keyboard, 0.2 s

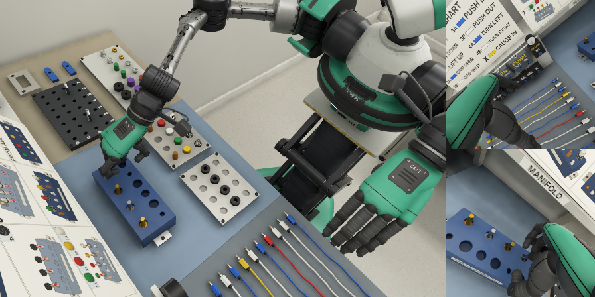R -140 623 379, -2 100 -1, -74 -2 -67, 25, tips 16 18 107, 16 74 108, 6 43 74, -10 40 66, -21 39 60. L 269 431 209, 0 100 0, 74 0 67, 96, tips 15 12 123, 21 -106 124, 4 -106 125, -13 -107 122, -28 -104 102. Base. Camera 727, 11 80 59, 99 -13 0

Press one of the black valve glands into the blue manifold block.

R> d36 s3 x4 thumb 1 -1 0 index 2 -4 0
